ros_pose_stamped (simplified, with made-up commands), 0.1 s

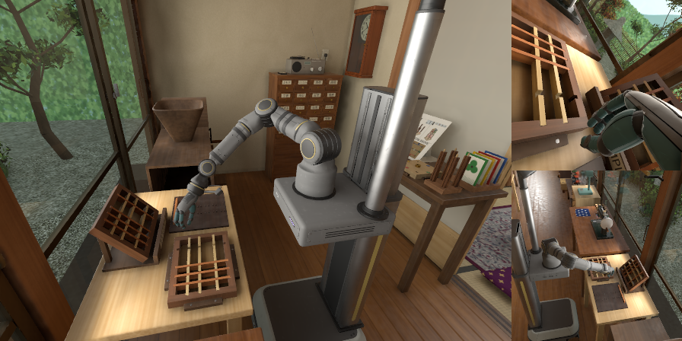R 508 -69 67, 10 5 -99, 77 63 11, 14, tips 13 26 105, 18 53 106, 4 53 105. Base. Camera 424 675 649, -20 -87 -45, -98 21 2
pose: {position: {x: 0.5081, y: -0.0692, z: 0.0673}, orientation: {x: 0.426, y: 0.903, z: 0.042, w: 0.034}}
gripper: {position: 0.0137}
thumb: {thumb_x: 0.0125, thumb_y: 0.0263, thumb_z: 0.1050}
index: {index_x: 0.0178, index_y: 0.0525, index_z: 0.1055}
middle: {middle_x: 0.0036, middle_y: 0.0526, middle_z: 0.1055}
base: {forward: 0.0000, left: 0.0000, turn_left: 0.000}

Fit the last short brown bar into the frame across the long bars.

pose: {position: {x: 0.5260, y: -0.1309, z: 0.0670}, orientation: {x: 0.553, y: 0.831, z: 0.046, w: 0.040}}
gripper: {position: 0.0138}
thumb: {thumb_x: 0.0127, thumb_y: 0.0260, thumb_z: 0.1050}
index: {index_x: 0.0178, index_y: 0.0522, index_z: 0.1055}
middle: {middle_x: 0.0036, middle_y: 0.0527, middle_z: 0.1054}
